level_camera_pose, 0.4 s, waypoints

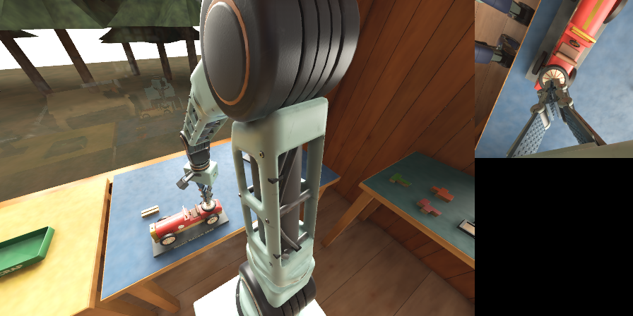R -119 530 375, 0 100 1, -95 0 31, 1. Base. Camera 676, 0 65 76, 100 0 0
R470632344500600501405500531001 B500500500

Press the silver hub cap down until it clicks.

R470633344500600501405500531000
